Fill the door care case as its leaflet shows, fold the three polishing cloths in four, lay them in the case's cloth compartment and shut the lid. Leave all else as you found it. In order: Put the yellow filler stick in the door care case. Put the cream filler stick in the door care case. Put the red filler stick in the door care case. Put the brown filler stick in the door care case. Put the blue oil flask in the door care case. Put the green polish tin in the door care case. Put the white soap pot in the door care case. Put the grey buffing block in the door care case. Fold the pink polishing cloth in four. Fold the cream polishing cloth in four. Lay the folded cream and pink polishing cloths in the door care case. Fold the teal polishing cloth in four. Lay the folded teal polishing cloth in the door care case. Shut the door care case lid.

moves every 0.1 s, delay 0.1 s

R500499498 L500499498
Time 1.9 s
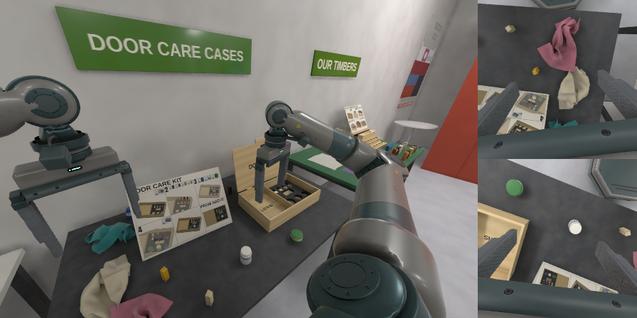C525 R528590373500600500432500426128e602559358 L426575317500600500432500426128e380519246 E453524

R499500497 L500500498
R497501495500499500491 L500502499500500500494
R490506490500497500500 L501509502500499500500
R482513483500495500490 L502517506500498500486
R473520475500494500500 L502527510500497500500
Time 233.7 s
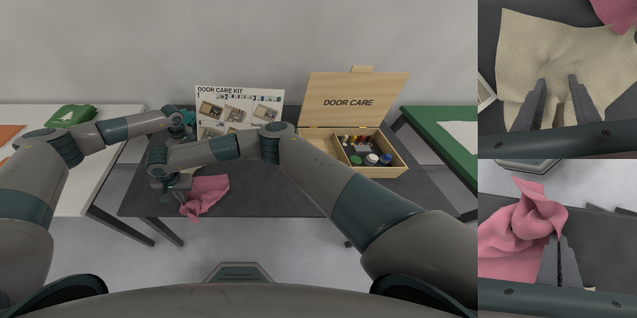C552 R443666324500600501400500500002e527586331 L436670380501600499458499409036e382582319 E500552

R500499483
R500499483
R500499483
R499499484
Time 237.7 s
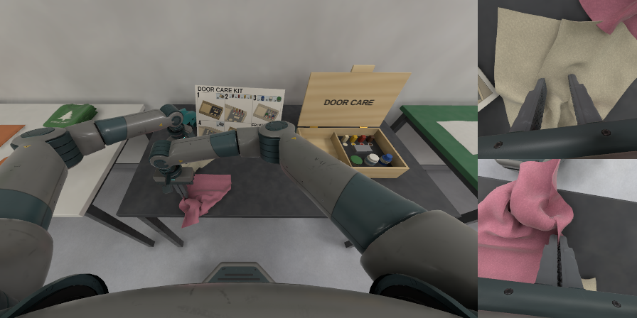C553 R443667329500600498400500500002e527586330 L436670381500600500457500410036e382581318 E500552

hold
L500503499
hold
L500503499500500501495
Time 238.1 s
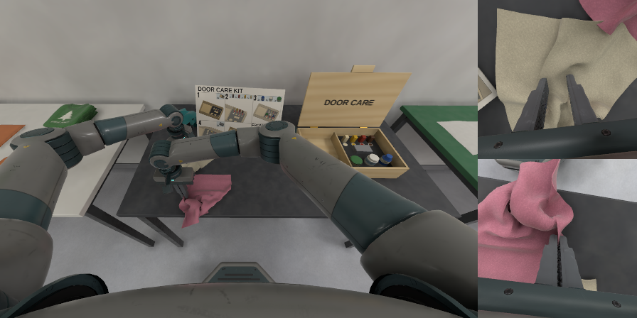C553 R443667329500600498400500500002e527586330 L436670380500600500457500410030e381581318 E500552

hold
hold
hold
L500502498500500500495
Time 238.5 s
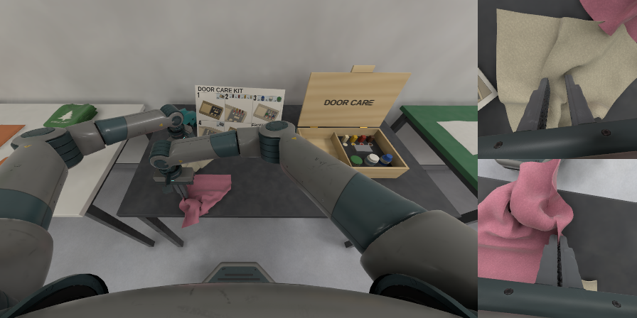C553 R443667329500600498400500500002e527586330 L436670381500600500458500409025e382581319 E500552

hold
hold
L501503499
L501503499500500500495
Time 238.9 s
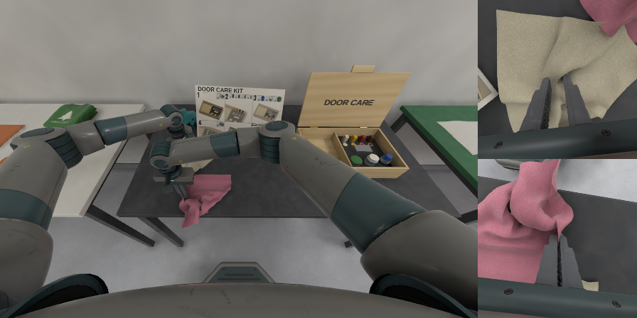C553 R443667329500600498400500500002e527586330 L436670380500600500458500409021e382581318 E500552

hold
hold
hold
L500502499500500500495
hold
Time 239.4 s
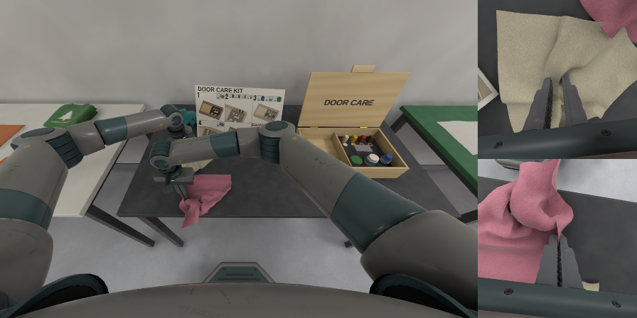C553 R443667329500600498400500500002e527586330 L436670381500600500458500409011e382581319 E500552

hold
hold
L501502499500500500494
L501503499500500500494
L501502499
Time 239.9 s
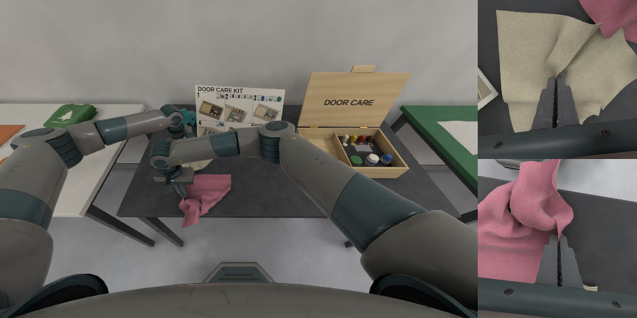C553 R443667329500600498400500500002e527586330 L436670380500600500458500409003e382581318 E500552

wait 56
L500504499
L500507499
L500510499
L501513499
L500516499
L500518499
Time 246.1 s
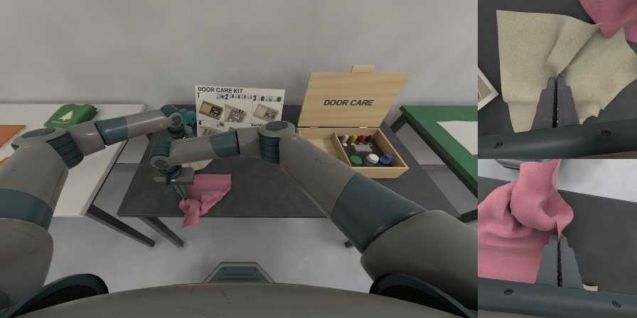C552 R443667330500600498400500500002e527586331 L436670381500600500458500409003e382582319 E500552

L500520499
L500521499
hold
hold
